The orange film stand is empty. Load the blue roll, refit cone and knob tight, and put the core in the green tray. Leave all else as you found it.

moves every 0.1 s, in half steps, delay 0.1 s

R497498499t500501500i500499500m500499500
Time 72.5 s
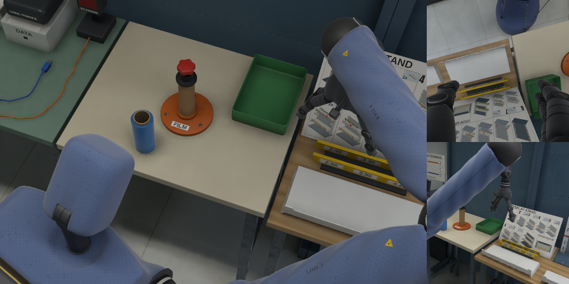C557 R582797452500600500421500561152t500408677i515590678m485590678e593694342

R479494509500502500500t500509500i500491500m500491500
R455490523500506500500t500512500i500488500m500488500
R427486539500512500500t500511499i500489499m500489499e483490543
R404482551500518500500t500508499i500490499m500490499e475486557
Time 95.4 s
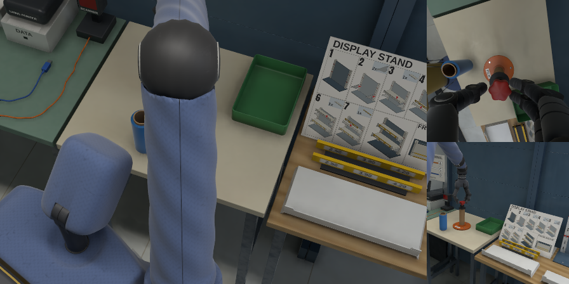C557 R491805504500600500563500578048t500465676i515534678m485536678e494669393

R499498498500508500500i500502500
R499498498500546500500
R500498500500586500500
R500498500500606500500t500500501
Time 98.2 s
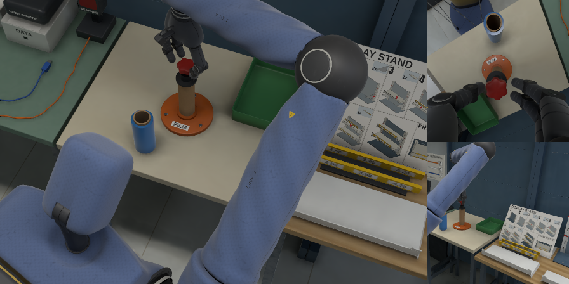C557 R492804505499600500446500584053t500462677i515537678m485537678e556698414

R497500499500596500500e519530518
R497498499500586500500t500507500i500494500m500494500e512518511
R497496499500558500500t500513500i500488500m500488500e497498502
R497498499500530500500i500488500m500488500e488486493
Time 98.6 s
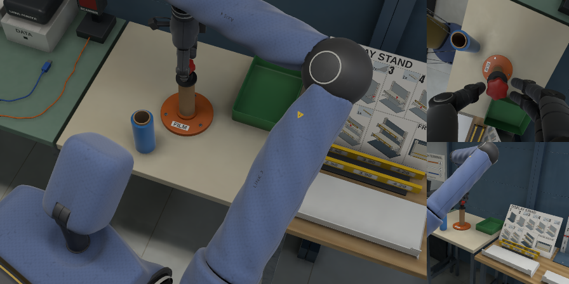C557 R492804505500600500510500599046t500466677i515534678m485534678e559704417

R497498499500512500500t500504498i500498499m500498499
Rt500510495i500497498m500495497
Rt500516494i500492497m500489496
Rt500518494i500490497m500488497
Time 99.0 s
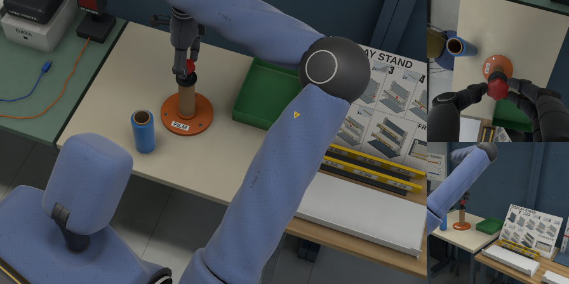C557 R492805505500600500519500598035t500470676i515527677m485528677e558702416

R496496501502488499500t500520493i500488497m500487496
R496496501502450499500i500489497m500487496e486484493
R497496502500416500500t500523492i500488496m500484495
R497496502500402500500i500488497e476472485
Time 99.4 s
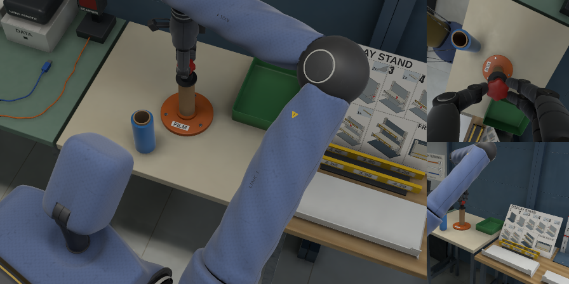C557 R492805504500600500494500600033t500471676i515525677m485528677e557700415

R497496502500398500500
R497496502502398499500t500523492i500489497m500485496
R495496503502398499500e469470482
R495496503500396500500
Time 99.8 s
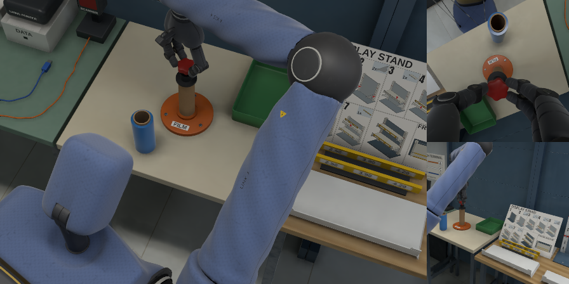C557 R492805504500600500427500568033t500471676i515524677m485527677e552694411

R495496503500396500500e466470482
R495496503503396501500
R493496504503398501500e466472482
R493496504500396500500e460472483
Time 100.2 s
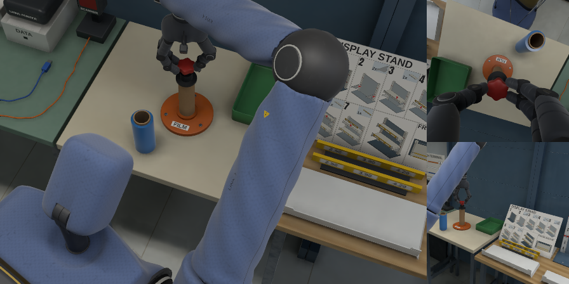C557 R493805504500600500400500498033t500470676i515524677m485527677e545687407

R491496504500394500500e458472484
R491496504501394502500e459474482
R491496504503392501500
R489496502503392501500
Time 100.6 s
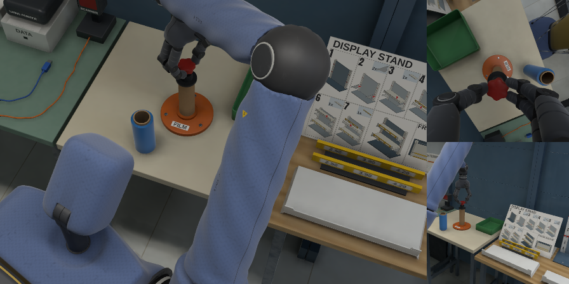C557 R493805504500600499431499428033t500471676i515525677m485527678e535681402

R489496502500392500500e454478485
R488496501500392500500e450478485
R488496501501390502500e452480486
R489496498501392502500e453482488
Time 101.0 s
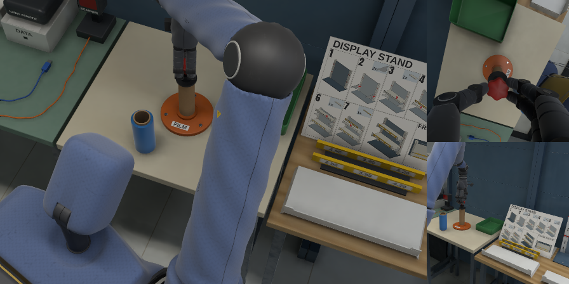C557 R493805505500600499505499400033t500471676i515525677m485528678e525676398

R489496498501392502500t500521493e450484490
R489496498500392500500
R491496497500392500500
R492496496501390502500t500519493
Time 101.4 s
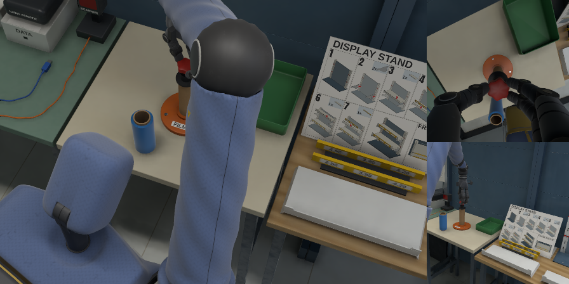C557 R493804505501600499576499435033t500473676i515526677m485529678e512672396

R492498496501388502500
R494498494501388502500t500517494i500488496e445496496
R495496496500386500500e441498498
R496498498500394500500t500510497i500493498m500491497
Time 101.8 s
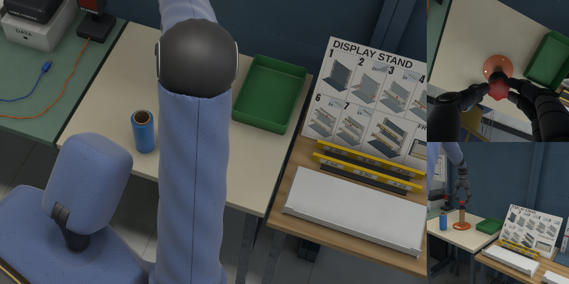C557 R492804505501600500599499514033t500473676i515526677m485529678e500670393

R496498498499406503500t500501500i500499500m500499500e476502504
R497496499499416503500t500499500i500501500m500501500e493502504
R497498499500438500500t500497500i500502500m500502500e503502505
R499498498500470500500t500497500i500504500m500504500
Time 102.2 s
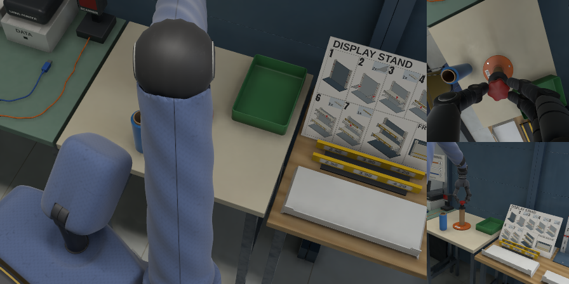C557 R492804505500600500568500573036t500471677i515527677m485530678e493670393

Rt500493499i500508500m500507500
Rt500492500i500508500m500505500
R497498499
hold
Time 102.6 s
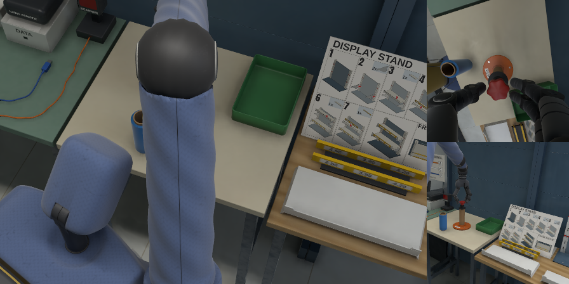C557 R492804505500600500562500578050t500463676i515535678m485536678e493669393

R497498499500524500500
R497498499500566500500i500501501
R497498499500594500500
R496498501500602500500
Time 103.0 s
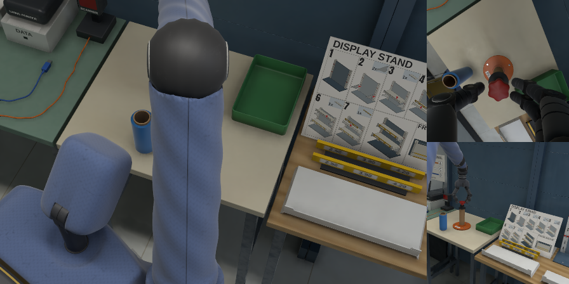C557 R492804505500600500584500554053t500462677i515537678m485537678e498670393

R496498501500602500500
R497498499499602498500e545510511
R497498499499602498500
R496498501499602498500
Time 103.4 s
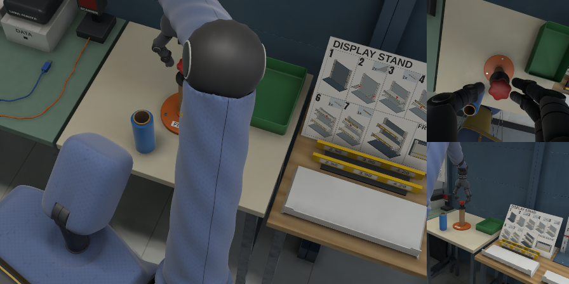C557 R492804505500600500597500477053t500462677i515537678m485537678e510671395

R497498499500602500500
R497498499500602500500e546516515
R500498500499600498500
R497498499499602498500
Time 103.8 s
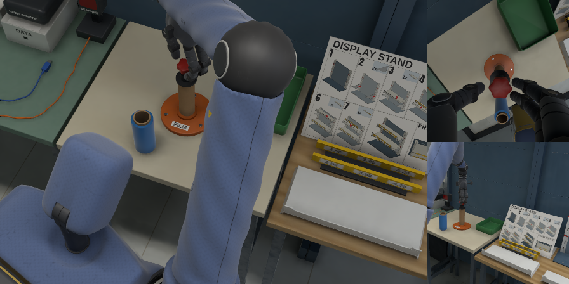C557 R492804505499600500553500415053t500461677i515537678m485537678e521674397

R498498501500602500500
R500498500500602500500e544524519
R500500500499584498500t500508500i500491500m500491500
R499498498499552498500t500512500i500487500m500488500
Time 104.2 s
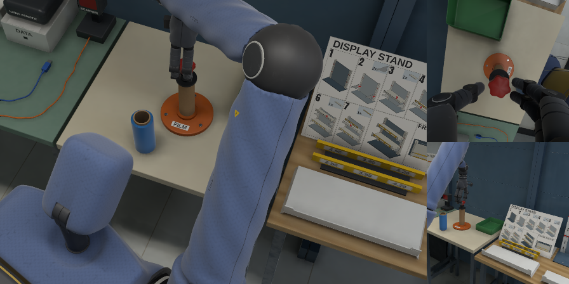C557 R492804505499600500479500402053t500462677i515537678m485536678e532679401

R496498498499524498500t500508500i500493500m500493500
Rt500506499i500495499m500496499
Rt500513495i500490496m500492497
R497498499500500500500t500521492i500484494m500486495
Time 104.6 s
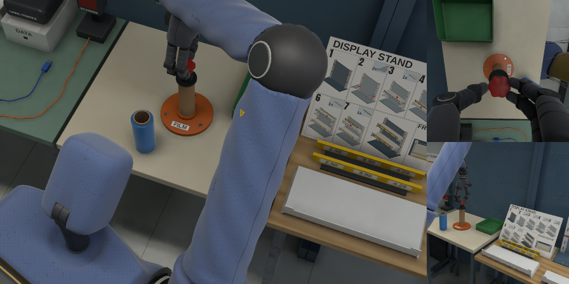C557 R492804505500600500462500407036t500470677i515529679m485527678e535681402

R497498499
Ri500484495
R496496498500476500500t500515496i500487497m500491498
R494496499500432500500
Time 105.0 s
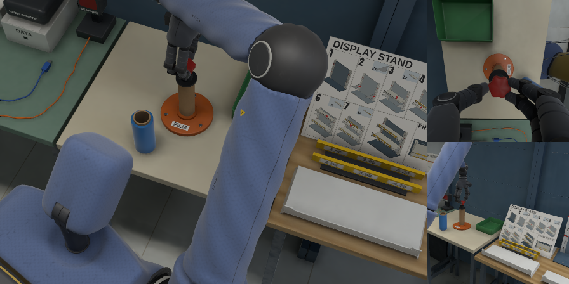C557 R492804505500600500464500407033t500471676i515528678m485525677e535681403

R494498499502402499500t500516495i500486496m500490497e455478487
R494498499502394499500t500518494i500484496m500488497
R496498501500394500500t500519493i500482495m500487496
R496498501500394500500t500520493i500481494m500487496e451482487
